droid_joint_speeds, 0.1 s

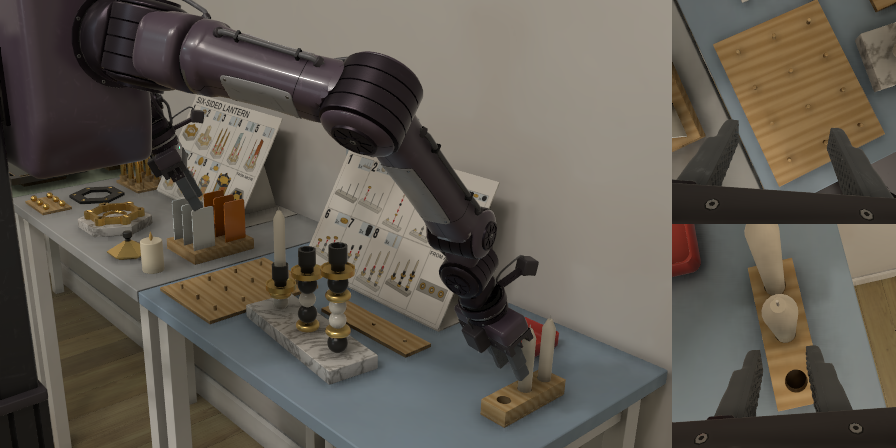R joints 73 68 -118 82 -20 -12 111, 519 -468 80, 46 -7 -88, -15 -99 0, 34. L joints 74 84 -105 130 -38 -23 90, 392 246 198, 38 -23 -90, -51 -86 0, 70. Torso joints 919. Base. Camera -393 -1138 709, 60 72 -34, 77 -64 0

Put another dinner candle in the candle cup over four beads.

[-0.14, -0.29, 0.05, -0.44, 0.06, 0.18, 0.04, 0.69, 0.00, 0.01, 0.00, 0.02, 0.01, -0.01, -0.01, 0.36, 0.000, 0.000, 0.000, 0.00]
